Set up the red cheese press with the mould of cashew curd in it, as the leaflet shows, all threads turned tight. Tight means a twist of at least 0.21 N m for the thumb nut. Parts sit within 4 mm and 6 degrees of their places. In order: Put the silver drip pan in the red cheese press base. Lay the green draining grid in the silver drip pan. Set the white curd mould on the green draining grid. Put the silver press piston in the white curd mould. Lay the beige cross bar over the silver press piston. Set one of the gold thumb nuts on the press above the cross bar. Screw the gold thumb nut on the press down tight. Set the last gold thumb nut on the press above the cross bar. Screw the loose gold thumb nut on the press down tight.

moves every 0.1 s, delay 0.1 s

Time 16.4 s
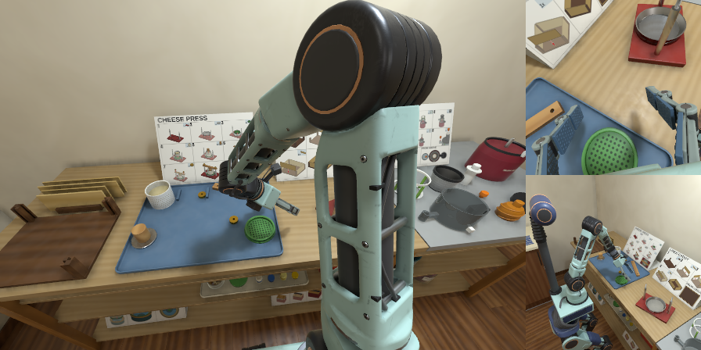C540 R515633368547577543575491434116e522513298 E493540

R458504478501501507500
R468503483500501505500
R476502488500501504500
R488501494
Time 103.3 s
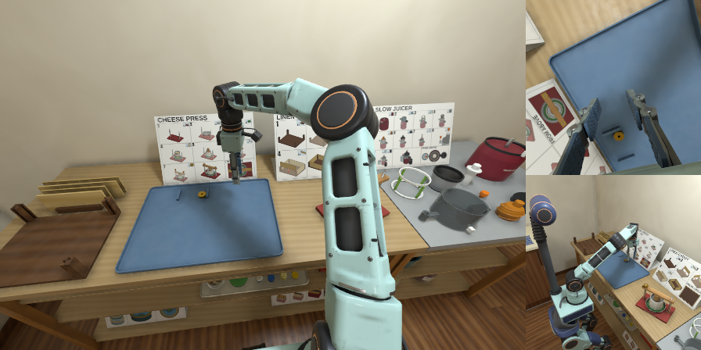C540 R475620394502600499498499400047e535539331 E493540

R450522511501490501500
R451522511501490501500
R452522511501490501500
R454521510501490501500
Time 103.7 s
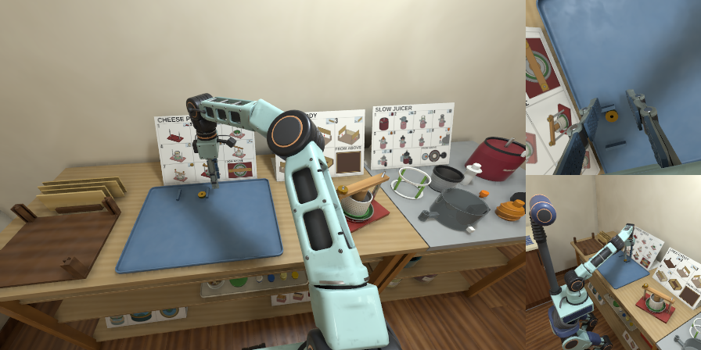C540 R452630398501600499514499401047e517553338 E493540

R462517507501492501500
R474512504501495500500
R487506502501497500500
hold
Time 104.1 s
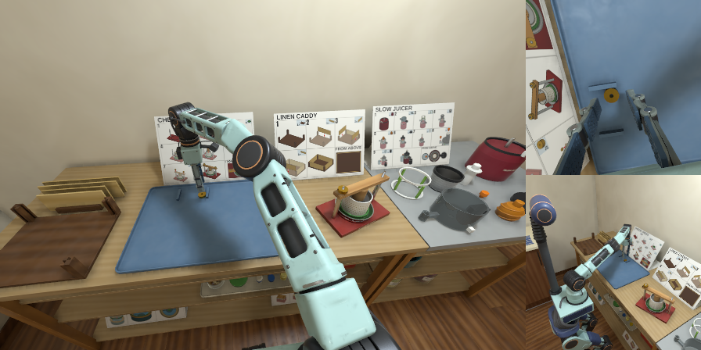C540 R438637401501600499524499403047e499567338 E493540

R500499501501500501500
hold
hold
R498512501
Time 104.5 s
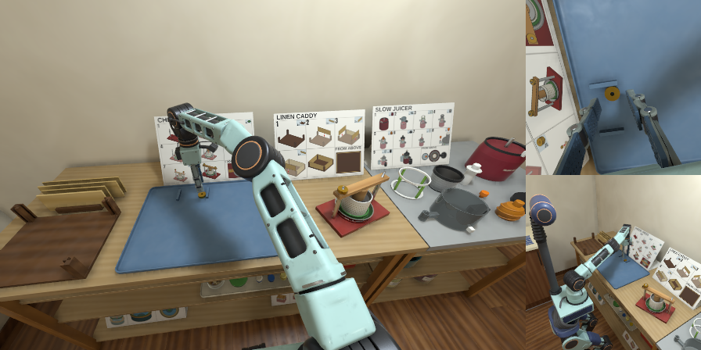C540 R437636401500600500525500403047e499567338 E493540

R497523501
R497528501
R499524501
R500520500
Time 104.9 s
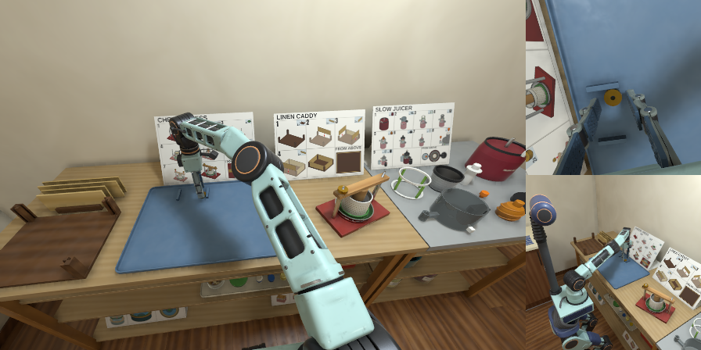C540 R436646401500600500525500403047e498571339 E493540

R500514500
R500507500
hold
hold
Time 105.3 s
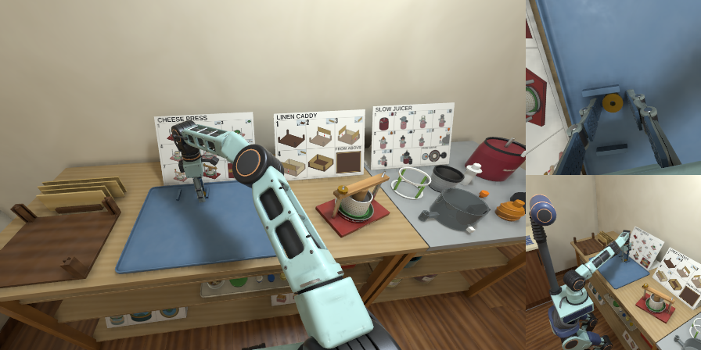C540 R436651401500600500525500403047e498573340 E493540

R500499500500500500477
hold
R500500500
hold
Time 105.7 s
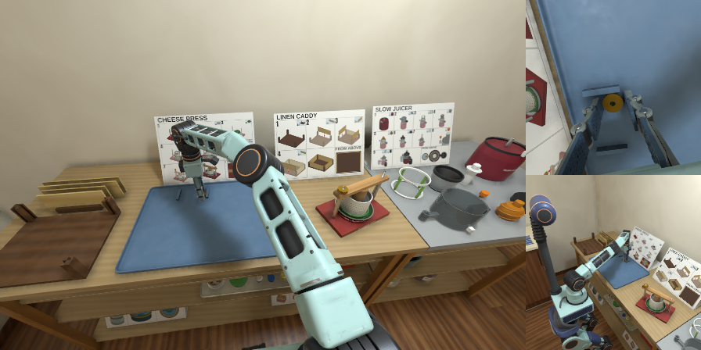C540 R436651401500600500525500403032e498573340 E493540

hold
hold
hold
R500500500500500500490
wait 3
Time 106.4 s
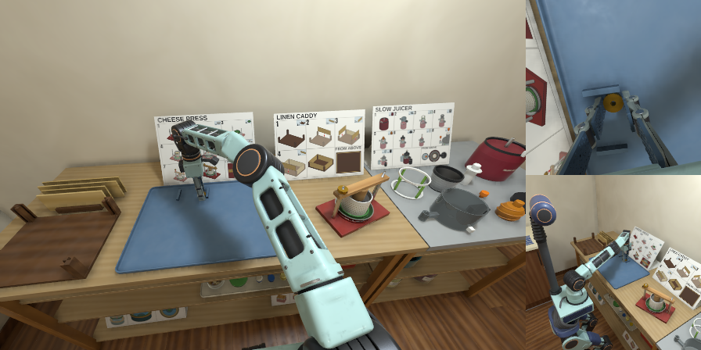C540 R436651401500600500525500403031e498573340 E493540

hold
R500487501500499500500
R502473501500497500500
R512462500500491500500
R523458500500485500500
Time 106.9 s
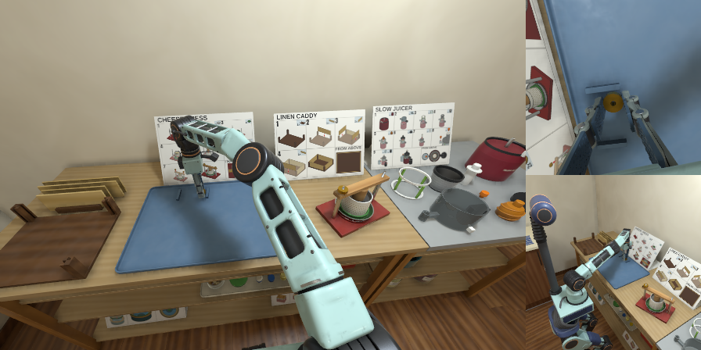C540 R437645401500600500527500404031e498571340 E493540

R535460500500482501500
R543465499499481501500
R548470498499481500500
R549475498499481500500e544480497
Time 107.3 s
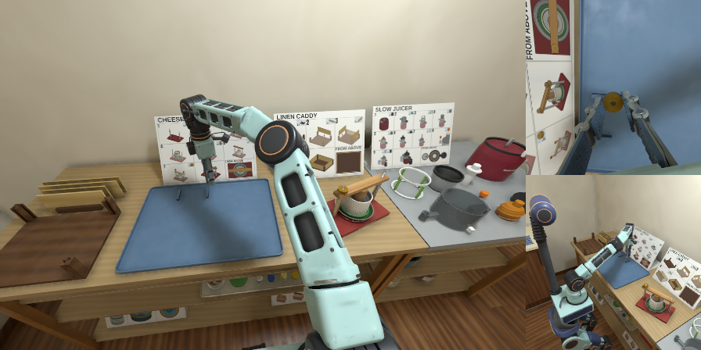C540 R451628401499600501550501414031e513557339 E493540

R550477498499481500500e543483495
R552479498499481500500e541484493
R551480497499481500500
R552481497499481500500
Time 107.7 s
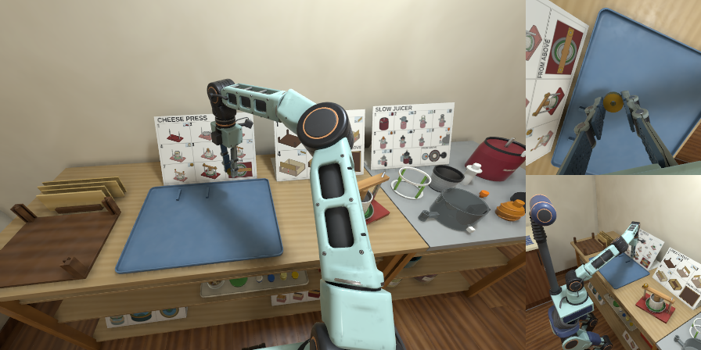C540 R473618400499600500573500432031e533548337 E493540

R553483497499482500500
R553484497500482500500
R553485497500481500500
R553485496500481499500
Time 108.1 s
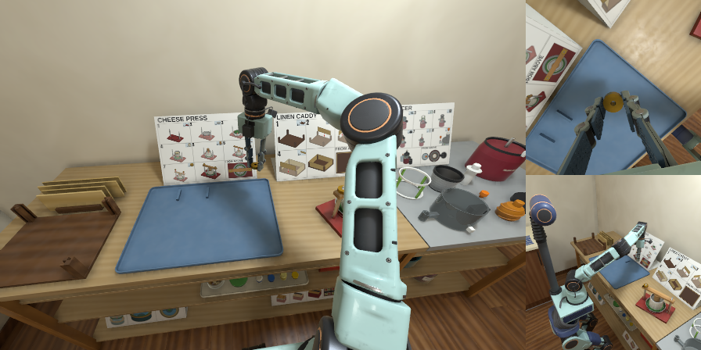C540 R496611399499600499589500455031e550542330 E493540

R554486496500481499500
R554487495499481500500e532499485
R555489496499481500500e532502485
R555490496500482500500e529502484
